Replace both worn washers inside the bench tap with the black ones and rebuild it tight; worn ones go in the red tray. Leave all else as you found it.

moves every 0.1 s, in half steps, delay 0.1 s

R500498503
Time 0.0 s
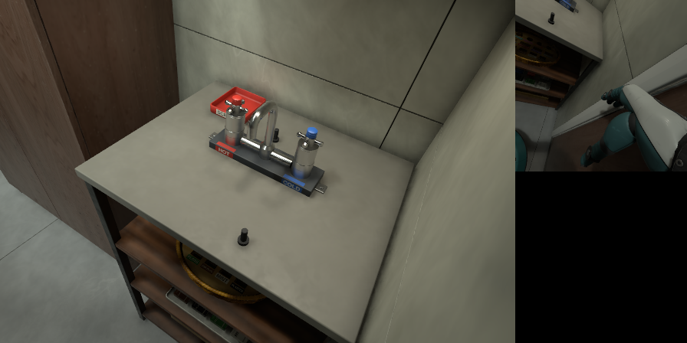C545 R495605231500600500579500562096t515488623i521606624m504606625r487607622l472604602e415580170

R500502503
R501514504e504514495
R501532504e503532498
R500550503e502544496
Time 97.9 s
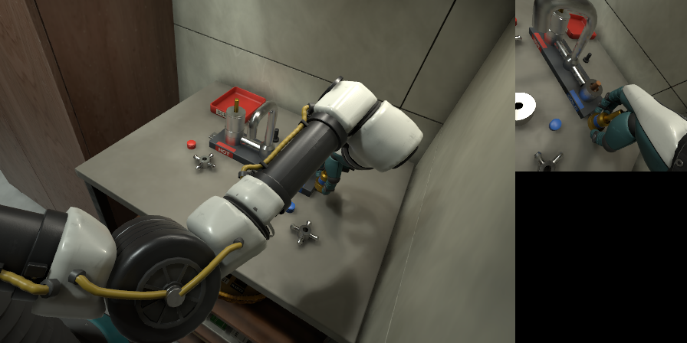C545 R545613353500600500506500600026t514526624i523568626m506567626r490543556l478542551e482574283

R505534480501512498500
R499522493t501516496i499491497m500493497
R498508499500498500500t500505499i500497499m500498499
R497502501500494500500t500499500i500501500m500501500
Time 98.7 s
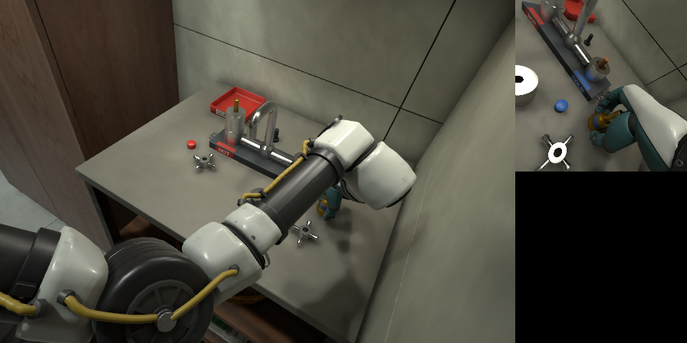C545 R547622348500600500512500599033t514523624i524571625m506570625r490543556l478542551e481576279

R496496498t501498500m500502500r500498507l500499504
R496484498r500499504l500499502
R496462498r500500504l500500502
R496436498r500500502
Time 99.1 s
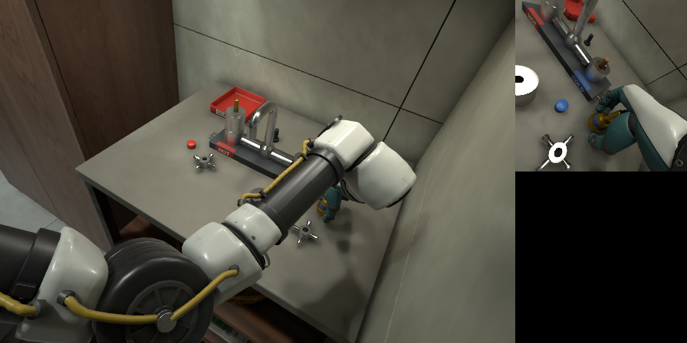C545 R547622348500600500512500599041t515519624i524575625m506575626r490541562l478540555e481576279

R496412498r500500502l500500502
R496402498r500500502
R496406498r500500502l501500502
R493424506500496500500t500511500i500489500m500489500r500499501l501499502
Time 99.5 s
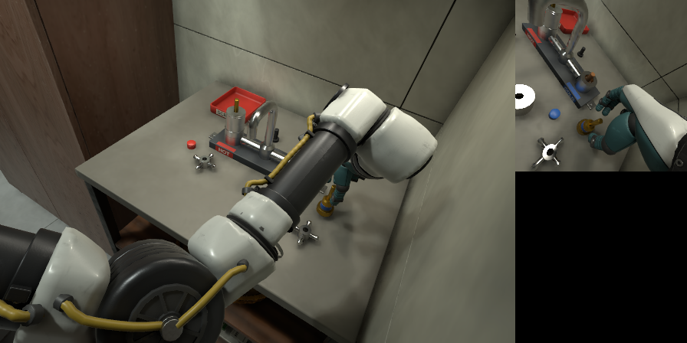C545 R547606348500600500512500599041t515519624i524575625m506575625r490541565l478540557e484571276

R489446519500490500500t501512498i499494499m500494498r500499500l501500501
R479476541500486500500t500503500i500496500m500496500r500499500l500500501
R466500566500484500500t500502500i500496500m500496500
R459516580500482500500i500496500m500497501
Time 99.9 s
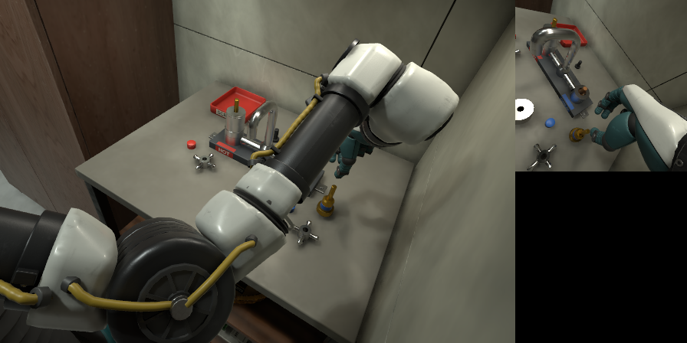C545 R545596352500600500506500600025t516528623i523568625m506568624r490540566l479539559e485568281

R457524584500482500500m500497500
R464524569500484500500t501510498i499494499m500495498
R472520551500484500500t502526490i498486495m500487494r500500498l501500498
R482510529501488498500t500505499i500498499m500497499r500501500l501500500
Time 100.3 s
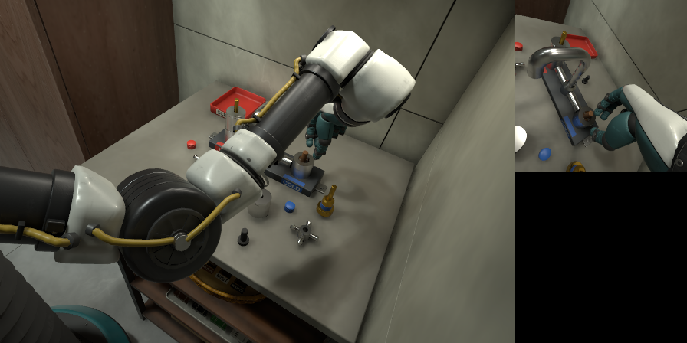C545 R538600369499600500494500600018t516530624i523563625m506564625r490540566l478539559e480571298

R491502511501494498500t499491503i501506502m500505502r500500501
Rl500500501
hold
R496496498
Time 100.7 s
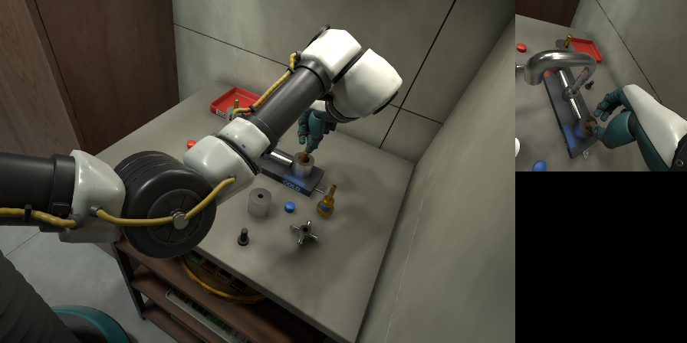C545 R536602372500600500488500599015t515532624i523563625m506563625r490540566l479539559e479570303

hold
hold
R496508498
R495522498498500499500t500505500i500494500m500496501
R495528498
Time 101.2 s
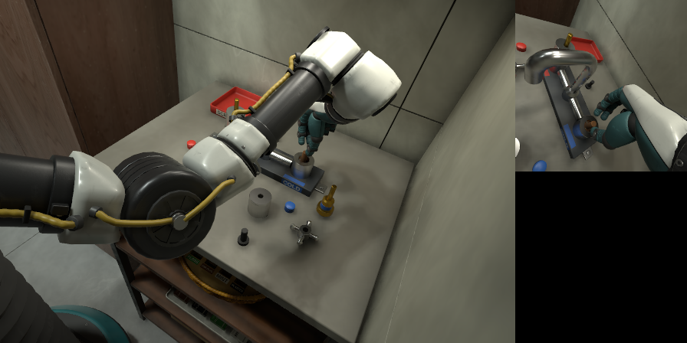C545 R536604372500600500488500599019t515530624i523564626m506564625r490540566l479539559e479571302

R496522498t500505500i500494500m500495500
R497512497t500505500i500494500m500494500
Rt500504500i500494500m500494500
Ri500494500m500497500
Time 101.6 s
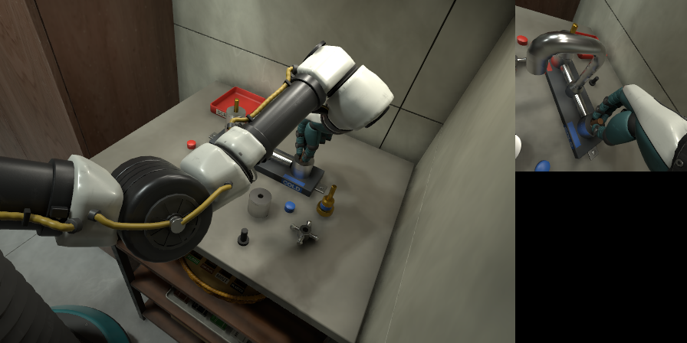C545 R536609372500600500488500599006t515536625i524556626m506558626r490540566l479539559e478572302

Rt500504498i500498498m500498498r500500499
Rt501509497i499497498m500497497r500500497l500500498
Rt501512496i499497498m500495497
Ri499496498r500500497l501500497
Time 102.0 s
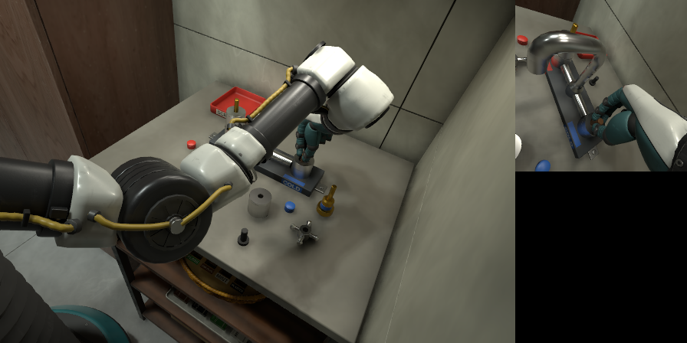C545 R536609372500600500488500599003t516537624i524554625m506557625r490540564l479539558e478572302

Ri499495498m500494498r500500497
Rm500493497r500500497l501501498
R496482500r500500497l500500498
R496462500
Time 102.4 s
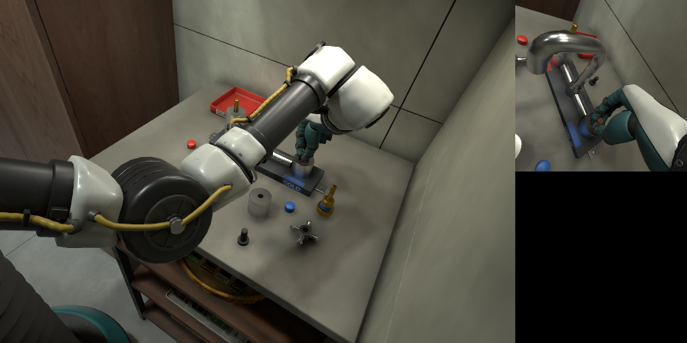C545 R536609372500600500488500599003t516538624i524554625m507557625r490540561l479540555e478572302

R494436504500502500500r500501497l500500498
R488418512500504500500
R477416531500508500500r500501498l500501498
R460438554500510500500
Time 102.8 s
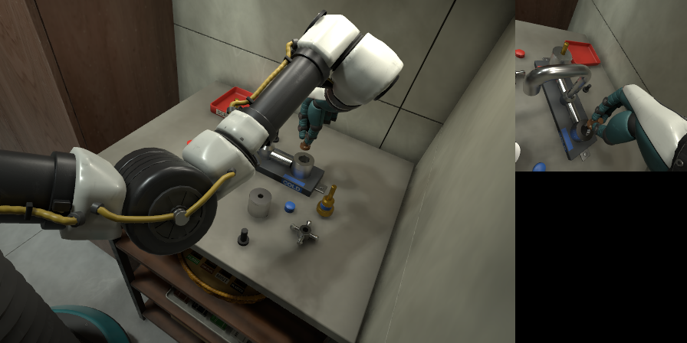C545 R535596374500600500490500600003t516538624i524554625m507557625r490540558l479540553e479570303

R449466573500510500500r499501499l500501498
R444490584500510500500
R443506586500510500500
R442516584500508500500r500501499l500501499
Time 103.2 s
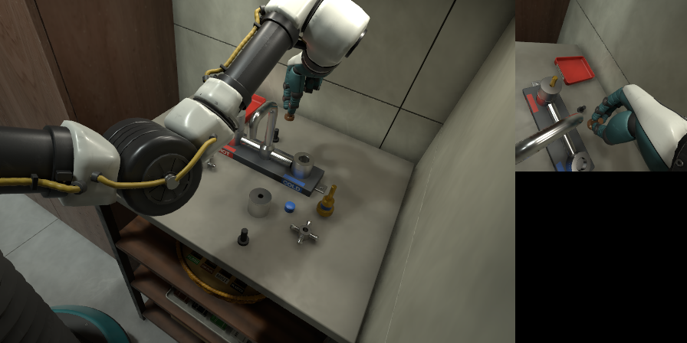C545 R525590390500600500498500600003t516538624i524554625m507557625r490541557l478541551e473569315

R443524582500508500500
R444530580500508500500
R444536580501508498500
R446538581501508498500
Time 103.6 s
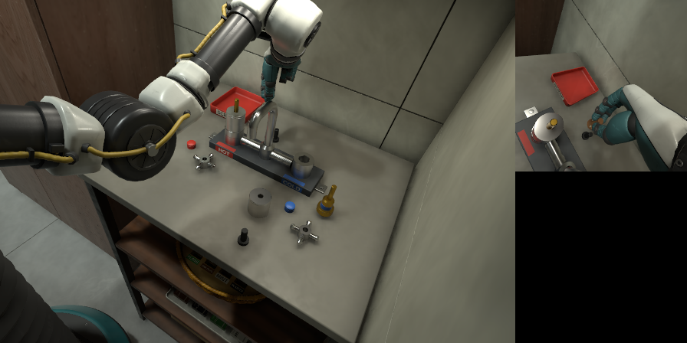C545 R514597407499600499504501600003t516538624i524554625m507557625r490542556l478542551e463569327

R447542577501508498500
R448544575500510500500
R457542562501510498500
R469534545501510498500
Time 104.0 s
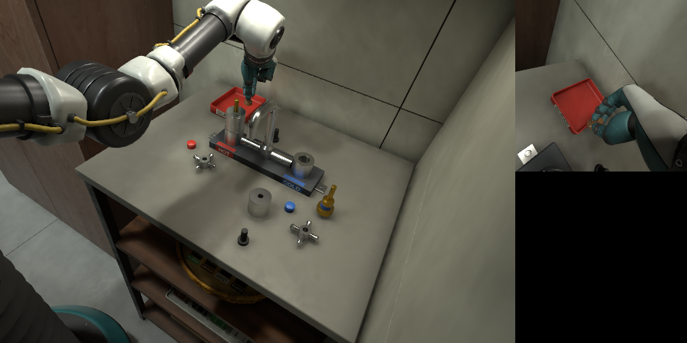C545 R503606423499600499510501599003t516538624i524554625m507557625r490542556l478542550e453565337

R480522524501508498500
R490508508
hold
hold
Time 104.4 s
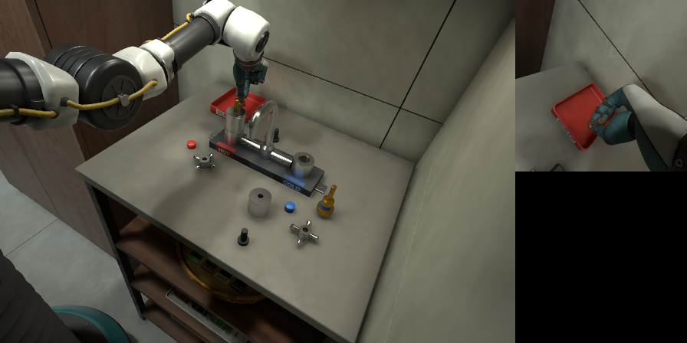C545 R500611428500600499514501599003t516538624i524554625m507557625r490542556l478542550e450561341

hold
R496508498
R496520498
R496528498
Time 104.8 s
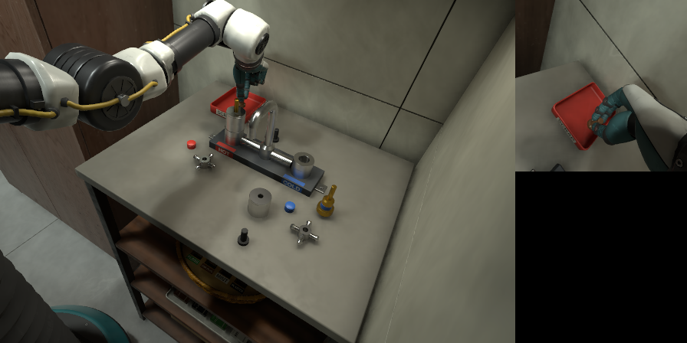C545 R500612428500600499514501599003t516538624i524554625m507557625r490542556l478542550e450561341

R497526497
R497520497
R497514497t501508498i499497499m499495498r500501500
R496504498502498501500t500503499i500499499m500498499
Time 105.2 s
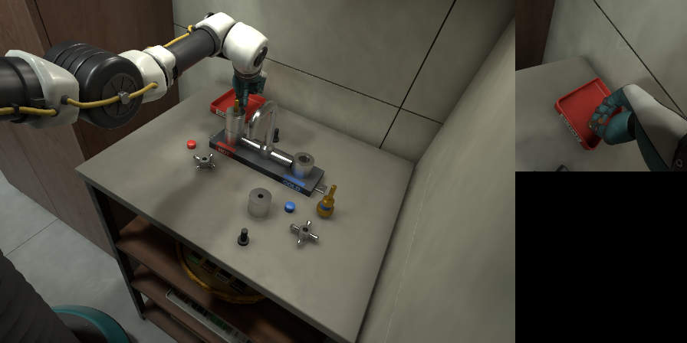C545 R500618428500600499514501599003t516538624i524554625m507557625r490542556l478542550e450561342

R496500498500496500500t500499500i500501500m500501500r500499500
R497496497500496500500t500497500i500503500m500503500r500499500
Rt500495500i500505500m500505500
Rt500493500i500510500m500507500r500499504l500498504
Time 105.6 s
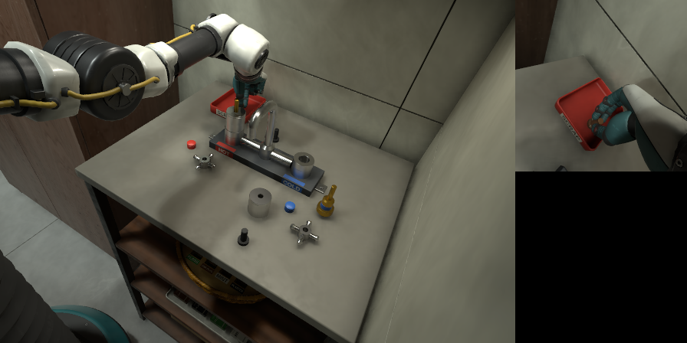C545 R500619428500600499512501599007t516535624i524556625m507559625r490542556l478542550e450558342

Rt499495500i500508500m500505500l500499503
Ri499504500m500502500r500499507l501498505
hold
Rm500499500r500500504l500500502
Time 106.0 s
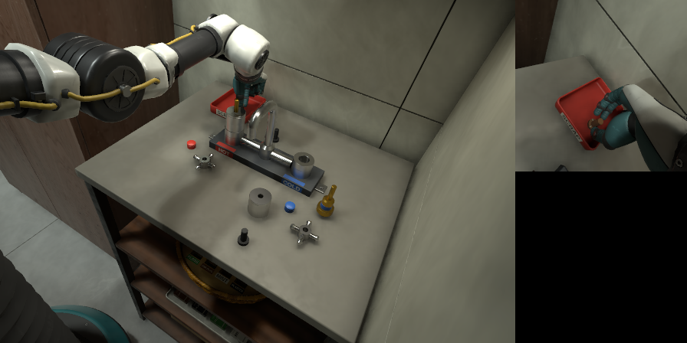C545 R500619428500600499512501599020t515530624i524564625m507565625r490540562l478540555e450558342

Rr500500502l500500502
Rr500500502
R495496496
Rl500500502
hold
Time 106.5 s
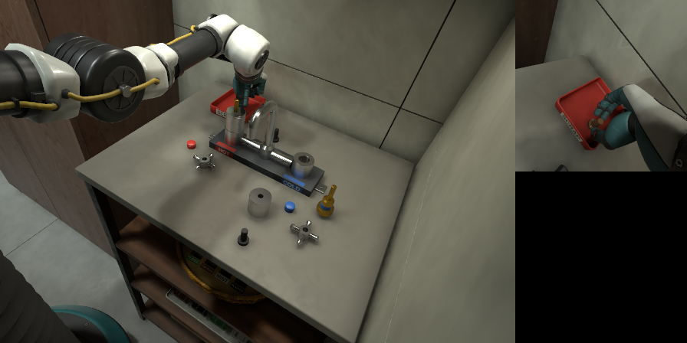C545 R500619428500600499512501599019t515530624i524564625m507564625r490540566l478539558e450559342

hold
R496472498l501500501
R495450496503498499500
R487434485503488499500
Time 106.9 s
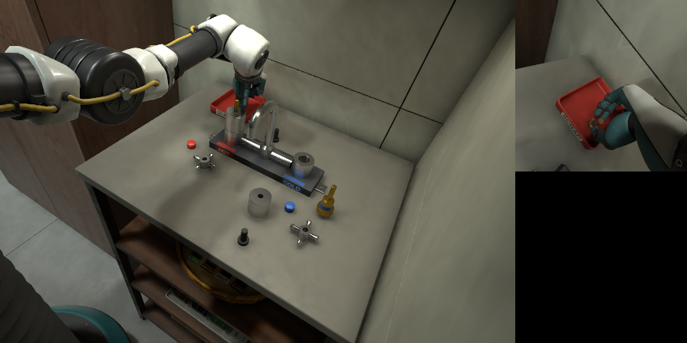C545 R500617428500600499512501599019t515529624i524564625m507564625r490540566l478539559e450560342

R476434471500476500500
R466434454500470500500
R458442437500466500500
R457452421499464502500
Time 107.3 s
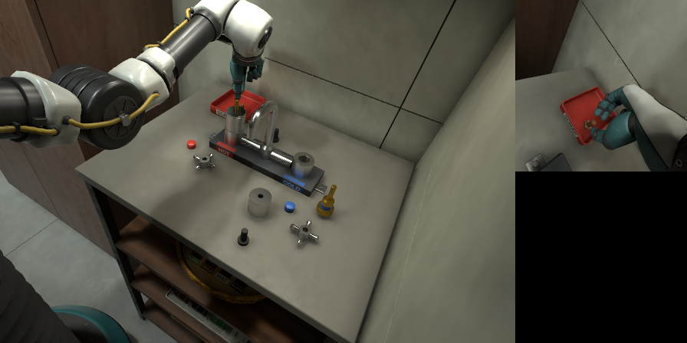C545 R497604423500600501499499600019t515530624i524564625m507564625r490540566l479539560e450569337

R461456412499462502500
R466464405499464502500
R474470402497464501500
R481476397497464501500
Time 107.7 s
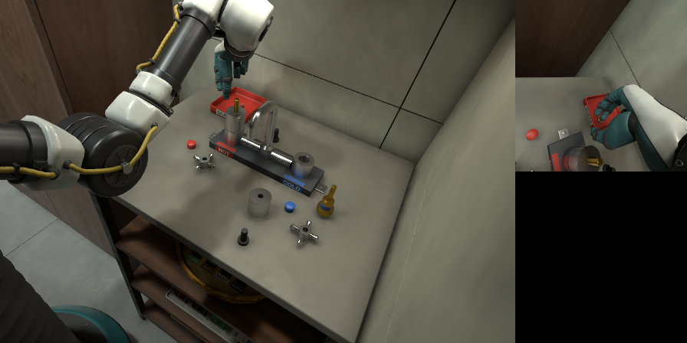C545 R489596406500600501474499597019t515530624i524564625m507564625r490540566l479539560e453580326

R488482396499466502500
R495490395499468502500
R502494393499468502500
R510500392499470502500
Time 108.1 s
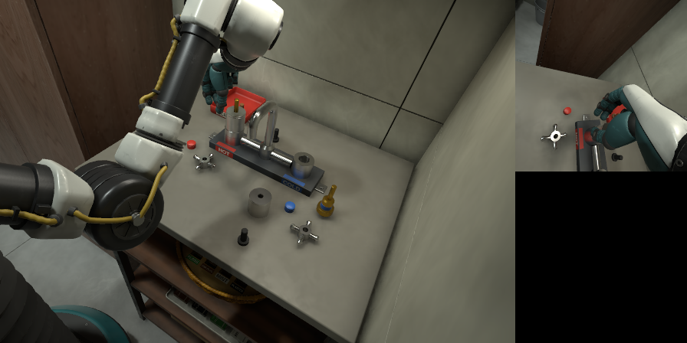C545 R487593385501600501452499588019t515530624i524564625m507564625r490540566l479539560e462586310

R515504395498470504500
R520510399498472504500
R525512402499474502500
R529518403499476502500
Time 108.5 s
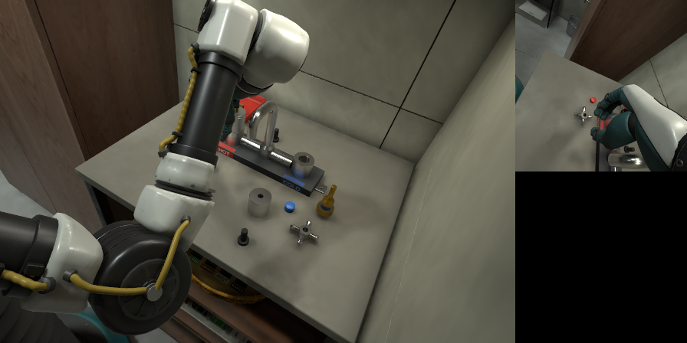C545 R490594363500600501435500576019t515530624i524564625m507564625r490540566l479539560e475582285

R532522405500476500500
R536530407500478500500
R538536412499478502500
R538544421499480502500
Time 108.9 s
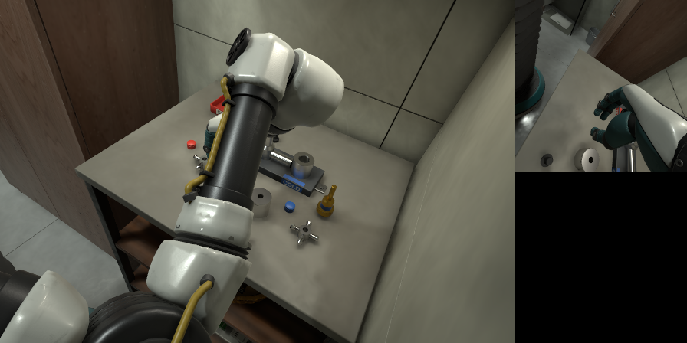C545 R497600344500600500423500564019t515530624i524564625m507564625r490540566l479539560e484569262

R537552429500482500500
R528550449500486500500
R515542472500490500500
R503526488
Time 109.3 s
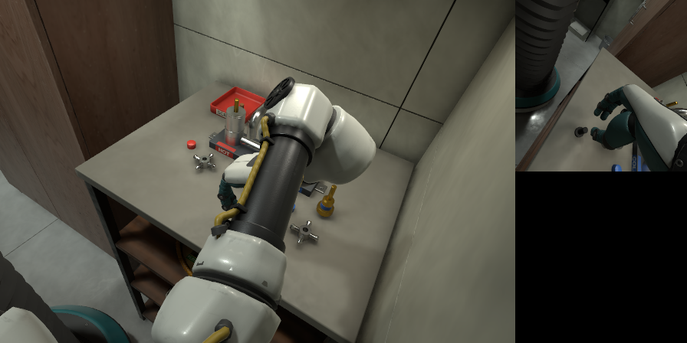C545 R505610329499600501415499553019t515530624i524564625m507564625r490540566l479539560e485562252

R500510496
hold
hold
R497496501
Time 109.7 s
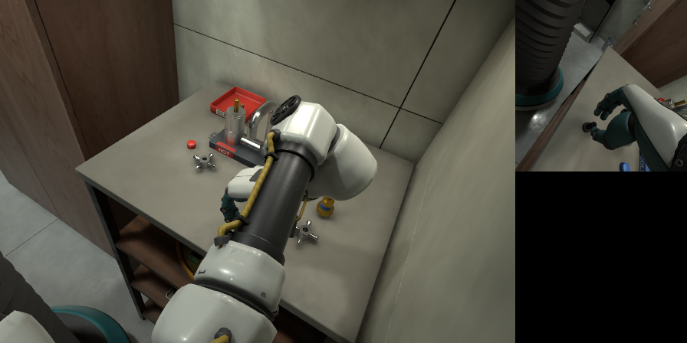C545 R506614328499600500414499551019t515530624i524564625m507564625r490540566l479539560e484563252

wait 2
R498496504
hold
R498498504
hold
